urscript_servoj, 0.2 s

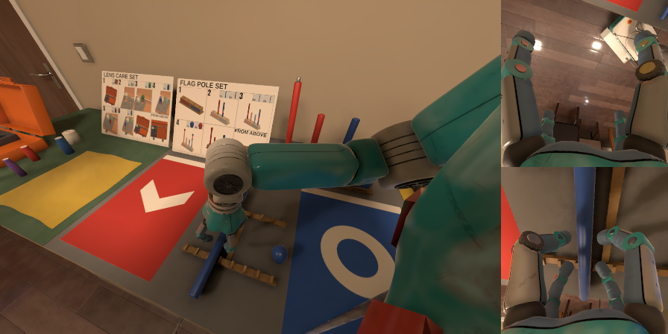R joints 17 26 -49 105 25 -87 -108, 339 -148 863, 14 7 -99, -95 28 -12, 45, tips 0 -29 123, 28 0 123, 0 30 122, -29 0 123. L joints 88 55 -62 90 -81 103 -35, 490 224 1272, 0 0 -100, 0 -100 0, 126, tips 0 73 123, 73 0 123, 0 -73 123, -73 0 123. Torso joints 629. Base. Head -42 39. Camera 140 -57 1234, 58 -52 -63, -67 -74 0
servoj([0.2929, 0.4561, -0.8619, 1.8397, 0.4332, -1.5158, -1.8904]) # right
rq_move(164) # right
set_thumb([0.000, -0.029, 0.123]) # right
set_index([0.028, 0.000, 0.123]) # right
set_middle([0.000, 0.030, 0.122]) # right
set_ring([-0.029, 0.000, 0.123]) # right
servoj([1.5331, 0.9518, -1.0861, 1.5624, -1.4186, 1.7903, -0.6099]) # left
rq_move(0) # left
set_thumb([0.000, 0.073, 0.123]) # left
set_index([0.073, 0.000, 0.123]) # left
set_middle([0.000, -0.073, 0.123]) # left
set_ring([-0.073, 0.000, 0.123]) # left
set_torso([0.629])
set_base([0.000, 0.000, 0.0000])
set_head([-0.7333, 0.6813])

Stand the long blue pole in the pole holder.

servoj([0.2907, 0.4455, -0.8762, 1.7846, 0.4210, -1.4657, -1.8992]) # right
rq_move(201) # right
set_thumb([0.000, -0.024, 0.121]) # right
set_index([0.020, 0.000, 0.120]) # right
set_middle([0.000, 0.021, 0.120]) # right
set_ring([-0.021, 0.000, 0.120]) # right
set_base([0.000, 0.000, -0.0001])
